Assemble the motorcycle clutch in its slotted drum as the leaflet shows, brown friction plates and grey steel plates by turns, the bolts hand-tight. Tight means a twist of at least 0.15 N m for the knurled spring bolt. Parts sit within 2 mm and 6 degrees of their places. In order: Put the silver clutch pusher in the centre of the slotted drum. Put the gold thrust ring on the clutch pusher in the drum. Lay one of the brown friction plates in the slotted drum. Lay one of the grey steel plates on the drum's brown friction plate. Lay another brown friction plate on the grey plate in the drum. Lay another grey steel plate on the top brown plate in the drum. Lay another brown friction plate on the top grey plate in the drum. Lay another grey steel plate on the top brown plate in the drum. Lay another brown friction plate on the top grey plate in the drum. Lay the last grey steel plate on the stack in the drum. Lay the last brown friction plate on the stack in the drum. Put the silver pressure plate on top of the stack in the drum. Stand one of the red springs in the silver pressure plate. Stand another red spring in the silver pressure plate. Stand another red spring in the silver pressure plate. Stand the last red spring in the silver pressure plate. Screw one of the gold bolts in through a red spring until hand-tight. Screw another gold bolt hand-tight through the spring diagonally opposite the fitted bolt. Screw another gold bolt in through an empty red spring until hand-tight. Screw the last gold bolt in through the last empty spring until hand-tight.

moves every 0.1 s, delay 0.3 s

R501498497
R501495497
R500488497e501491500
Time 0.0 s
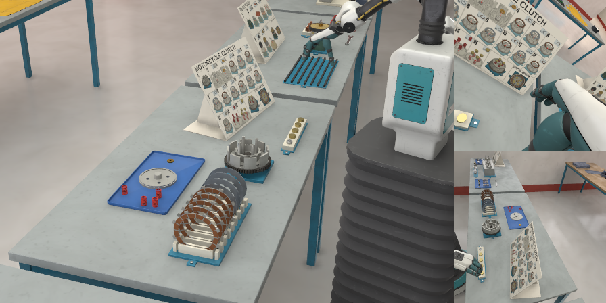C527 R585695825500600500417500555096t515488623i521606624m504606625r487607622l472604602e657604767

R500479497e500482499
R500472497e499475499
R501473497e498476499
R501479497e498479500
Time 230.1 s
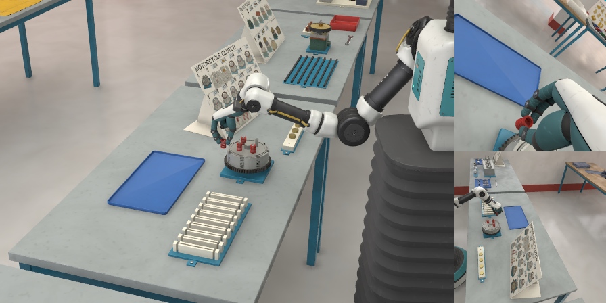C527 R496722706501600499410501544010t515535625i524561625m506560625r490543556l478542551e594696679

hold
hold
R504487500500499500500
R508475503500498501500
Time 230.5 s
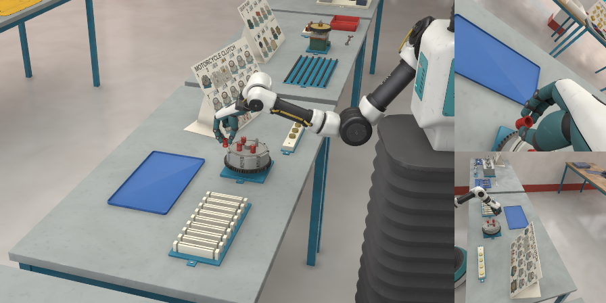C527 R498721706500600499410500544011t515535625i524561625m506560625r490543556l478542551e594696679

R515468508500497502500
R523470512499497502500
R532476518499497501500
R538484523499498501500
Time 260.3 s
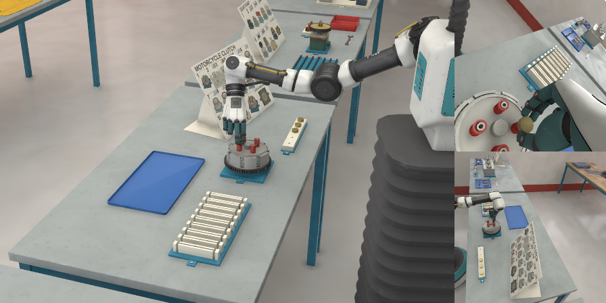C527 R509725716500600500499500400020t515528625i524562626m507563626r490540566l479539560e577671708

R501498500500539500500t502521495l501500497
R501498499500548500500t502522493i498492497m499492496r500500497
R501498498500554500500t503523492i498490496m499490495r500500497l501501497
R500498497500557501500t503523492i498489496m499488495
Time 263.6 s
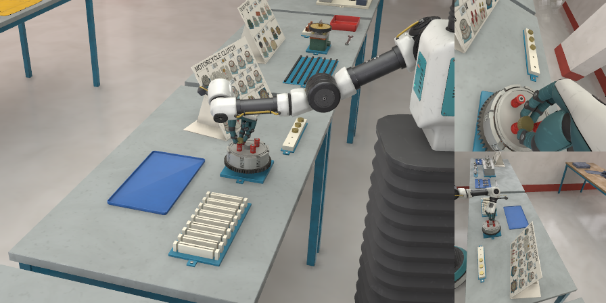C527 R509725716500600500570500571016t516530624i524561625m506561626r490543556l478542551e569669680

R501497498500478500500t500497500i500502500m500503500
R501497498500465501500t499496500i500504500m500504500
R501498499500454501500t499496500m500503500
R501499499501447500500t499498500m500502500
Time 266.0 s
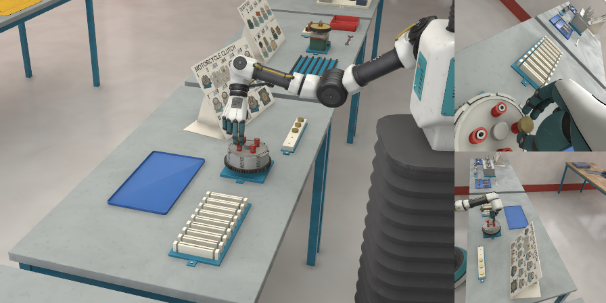C527 R509725716500600500491500400027t515526625i524567626m506567626r490540566l479539559e582677709

Rt500501500
Rt500506499i500493499m500495500
R501499498500501500500m500496500
R501499499500503500500t500501500i500493500m500496501
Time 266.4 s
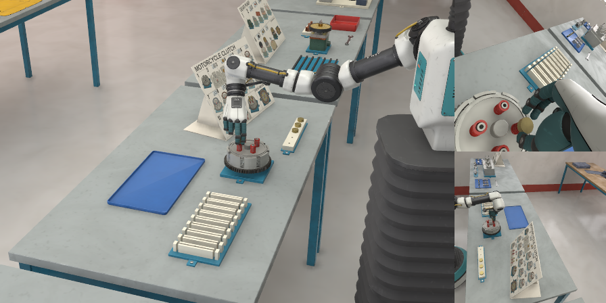C527 R509725716500600500500500400027t515526625i524567626m506567625r490540566l479539559e577672708

R501499498500505500500i500495500m500495500
R501499498500508500500i500501500
R501499499500516500500m500494500
R501499500500526500500t500506499i499497499m500498499
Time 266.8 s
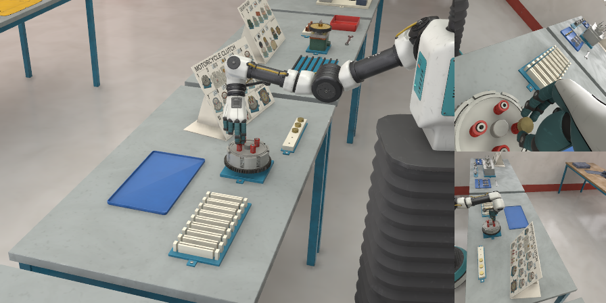C527 R509725716500600500498500400020t515527625i524561626m506563626r490540566l479539559e577672708

R502499500500538500500t501515496i499491498m500495497r500500498l500501498
R502499499500548500500t503522493i498488497m500492495r500500497l501500497
R502499499500555500500t504524492i498488496m500490495
R501498498500558501500i498488496m499489495r500500497l501501498
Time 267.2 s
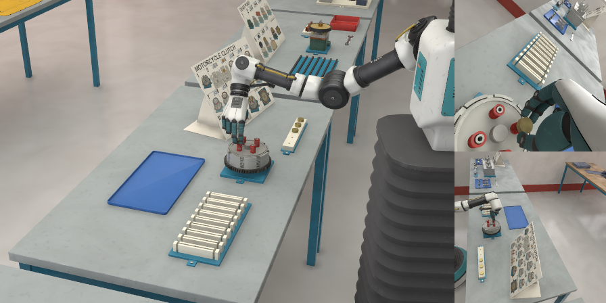C527 R509725716500600500472500404019t514527625i524561625m506560626r490540566l479539559e583678710

R501498497500559501500t505522493r500500497l501501498
R501498497500560501500l500500498
R501498498500560500500t507521493i497488496r500500497l500500498
R501498498501560500500
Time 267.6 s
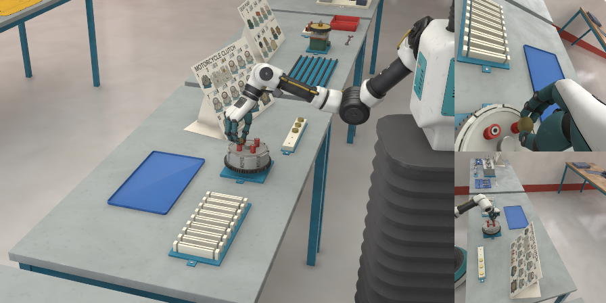C527 R509725716500600500415500447016t513529624i525560626m506561625r490540562l479540556e600692711

R500499498501560500500r500501497l500501498
R501499498501561500500
R501498498501560499500
R500498498501560499500i497486495r500501498l500501498
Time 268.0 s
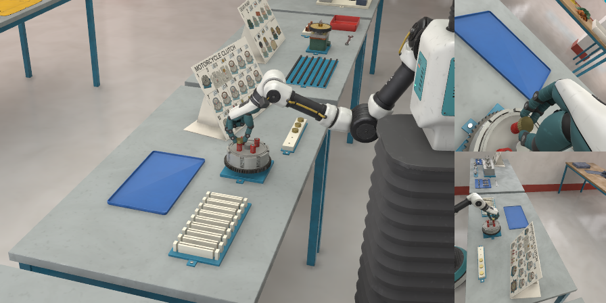C527 R509725716500600499403500525016t514529624i524560626m505561625r490540559l479540554e606701696

R500499497501560499500
R500498497501560500500
R500498497501560499500r499501499
R500498498500560499500
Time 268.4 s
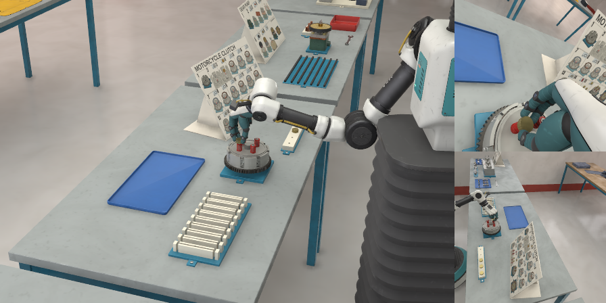C527 R509725717500600499451501587016t515529624i524560626m505560625r490541557l478541552e599699680

R501498498500554499500
R501498498500546499500
R500498498500540499500
R501498498500528500500
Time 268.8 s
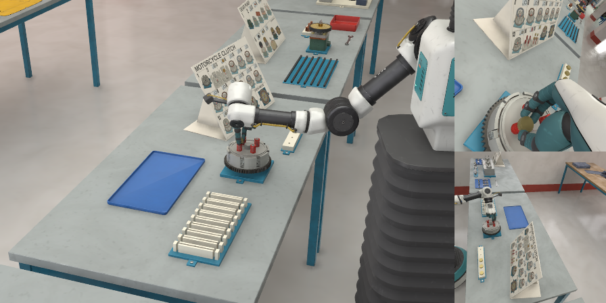C527 R509725717499600500529500596016t514529624i524560626m505560625r490542556l478542551e583686677

R501498498500514500500
hold
hold
hold
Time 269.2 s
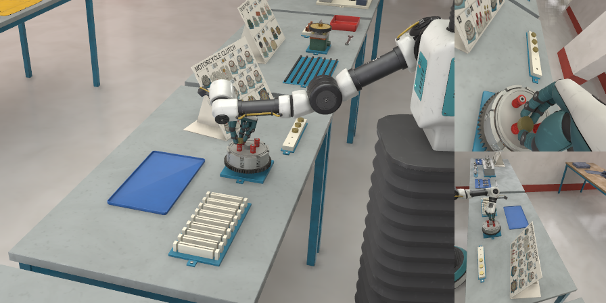C527 R509726717500600501569500572016t515529624i524560626m505560625r490542556l478542551e570670679

R500498498499498500500t503513497i498491497m500494498r500501500
R500498498499495500500t500502500i500498500m500499500r500501500
R500498498500488500500t500498500i500502500m500502500r500499500
R500498498500478500500t500496500i500504500m500504500r500499500
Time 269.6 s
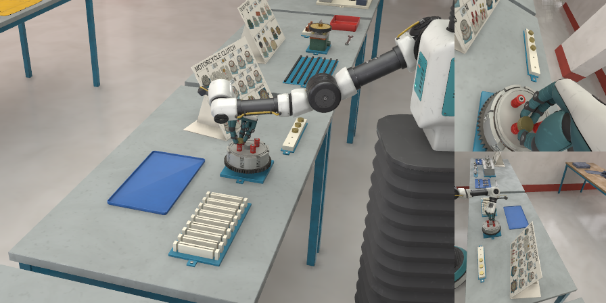C527 R509725717500600501570500571016t515529624i524560626m505560625r490542556l478542551e569669679

R500499498500465500500t500496499i500504499m500504499
R500498499500455500500t500497500
R501498499500448500500t500501500i500501500
R501498498501444500500t500501500
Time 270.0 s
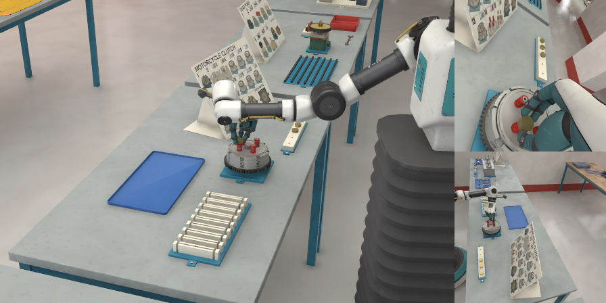C527 R509725716500600500554500584023t515526624i524564626m505564626r490542556l478542551e573674678

R502499498501440500500
R502498499501439500500
R501498499501439500500
R500498499500439500500i500503499m500501500r500500501l500499501
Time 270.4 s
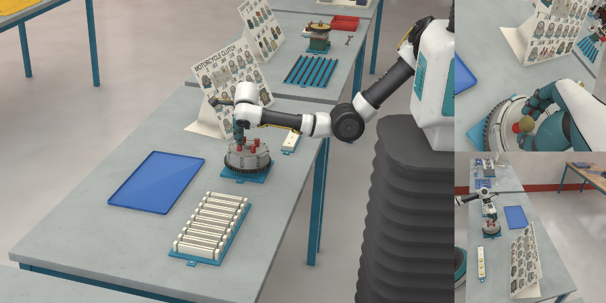C527 R508726716500600499486501599025t515526624i524566626m505566625r490542556l478542551e588691676

R500498499500439501500m501501500r500500503l500499503
R501498499499438501500t500501500i500502499r500499503l500499503
R501498498499439500500i499500500r500499506l501498506
R501498498499439500500r500499505l500500504
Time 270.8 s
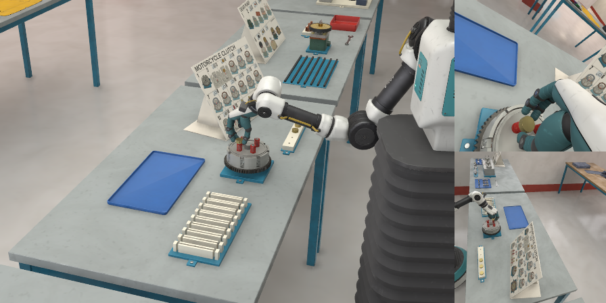C527 R509726716501600500418501557026t515526624i524567626m505566625r490541557l478541551e602700683

R501498499499439500500l500500503
R501498499499439500500i500499500r500500502l500500502
R501497499499439500500r500500502l501499502
R501497500499440499500r500500502l501500501
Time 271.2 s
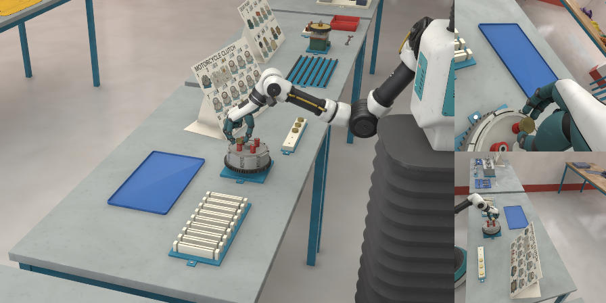C527 R509726716500600501402500478026t515526624i523568625m506567625r490540563l478540557e606699701

R501497500499446499500l501500501
R501496499499453499500
R502497499499458500500
R502496499499466500500
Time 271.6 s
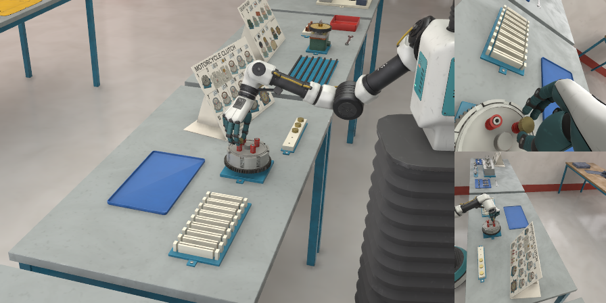C527 R509726716500600501448501414025t515526624i524567625m506567625r490540565l479539559e595688711

R503497498500480499500
hold
R502498498500499500500
Rt500501500
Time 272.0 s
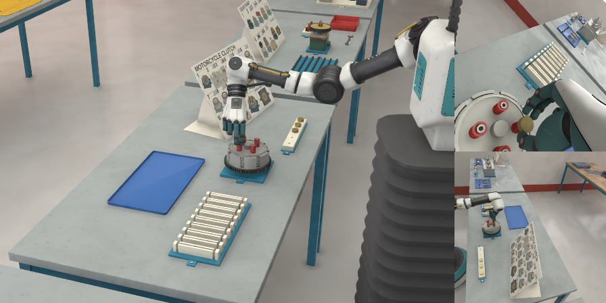C527 R509726716500600500498500400025t515526624i524567625m506567625r490540565l479539559e579674708

hold
Rt500501501
hold
hold
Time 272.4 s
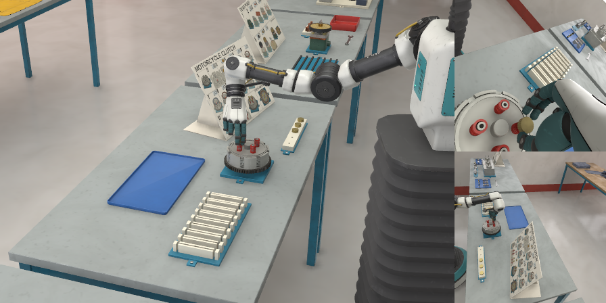C527 R509726716500600500501500400026t515526624i524567625m506567625r490540565l479539559e577671708

R501498499t501501500
hold
Rt501502499
hold
hold
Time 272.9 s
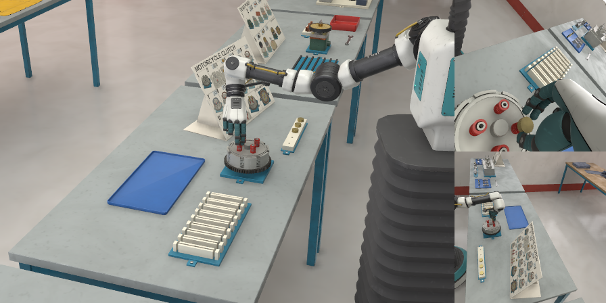C527 R509726716500600500501500400026t515526625i524567625m506567625r490540565l479539559e576671708

R502498499500501500500i500497500m500497500r500500501
R502498498500502500500t500501500i500496500m500496500
R502498498500504500500i500495500m500496500
R502498498500508500500i500495500m500496500
R502498499501516500500t500501500i500495500m500496500
R502498499501526500500i500495500m500496500
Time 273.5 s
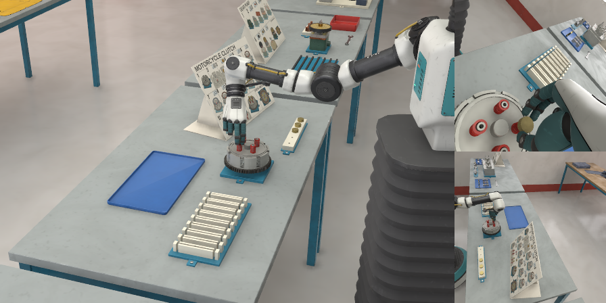C527 R509726716500600500499500400023t515526624i524564625m506564625r490540566l479539559e577671708

R501498500500538500500t500505499i500499499m500499499
R501498500500548501500t501514497i499496498m500496498r500500498l500500499
R501499500500555501500t502521494i498493497m500492496r500500497l500500497
R501498498500558501500t503522493i498490496m499489495
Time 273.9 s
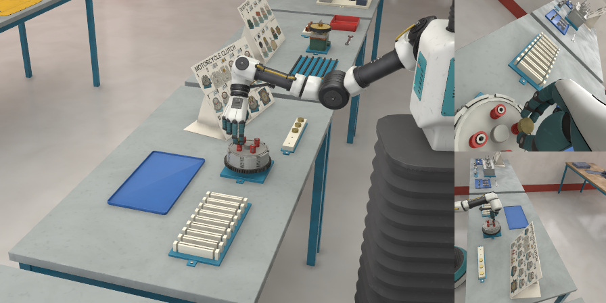C527 R509725716500600501473501404020t515526625i524560626m506561626r490540566l479539559e583679710

R500498498500560500500i498488496m499487494r500500497
R500498498500561500500r500500497l501501498
R500498499500560501500m500487495l501501498
R500498499501560501500r500500497l501501498
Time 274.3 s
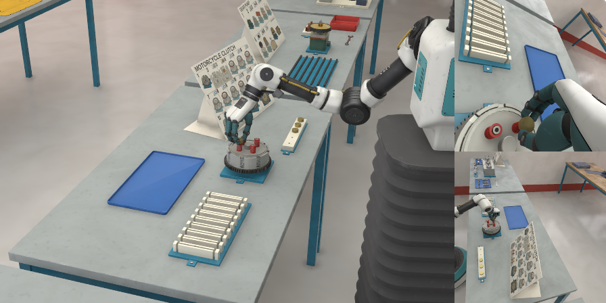C527 R509726716500600500415501447017t515529624i524560625m506562625r490540563l479539557e601692711

R500498499501560500500l500500498
R501498499501560499500r500501497l500500498
R501498499501561499500
R501498499501561499500r500501498l500501498
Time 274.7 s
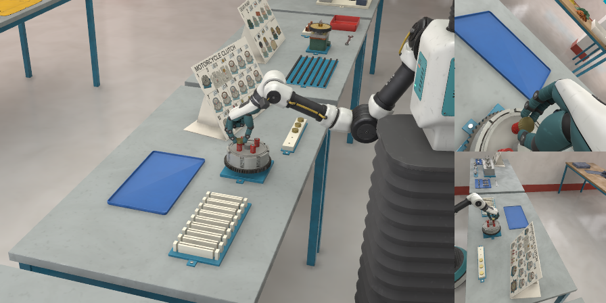C527 R509726716499600499403500525016t515529624i524560625m506562625r490540560l479540554e607701696

R501498499501561499500
R502498498501561499500r499501498
R502498498500560499500
R502498498500560499500
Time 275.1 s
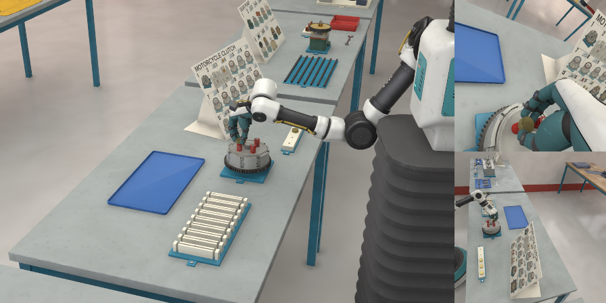C527 R508726716499600499451500587016t515529624i524560625m506562625r490541558l479541552e599699680

R502497498500554499500r500502499l500501499
R502497498500546499500
R502497498500540499500
R502497498500529499500
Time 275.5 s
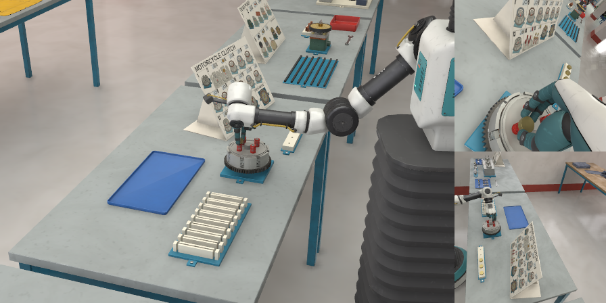C527 R509726717499600500529500596016t516529624i524560625m506561625r490542556l478541551e583686677

hold
R502497498500504500500
hold
hold
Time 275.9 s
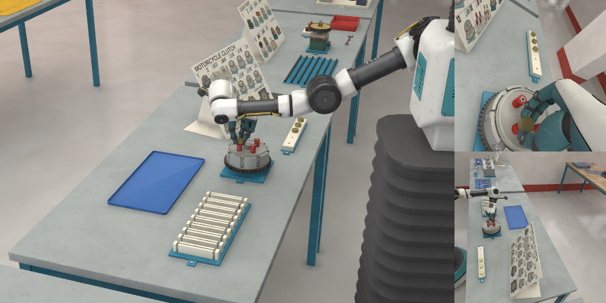C527 R509726717500600500570500572016t516529624i524560625m506561625r490543556l478542551e570670679

R501497498500498500500t500513497i498493498m500492497
R501497498500495500500t500503499i500498499m500498499
R501497498500488500500t500498500i500501500m500502500
R501498498500479500500t500497500i500503500m500504500
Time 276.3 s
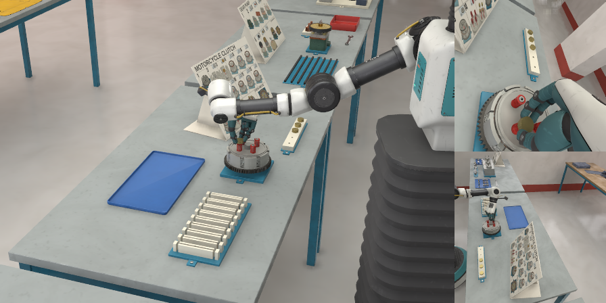C527 R509726717500600501571500571016t516529624i524560625m506561625r490543556l478542551e569668680

R501498498500466500500t499496500i500503500
R501498499500455500500t499497500
R501499499500447500500t499500500
R501499499500443500500t500501500
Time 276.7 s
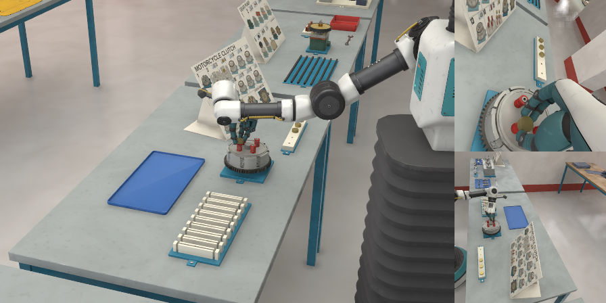C527 R509725716500600500555500584022t517527624i524564626m506564626r490543556l478542551e572674678

R501499499500440500500i500502500m500502500r500499502l500499501
R501498499500440501500t500501500
R501498499500439501500
R501498499501439501500r500499504l500500503
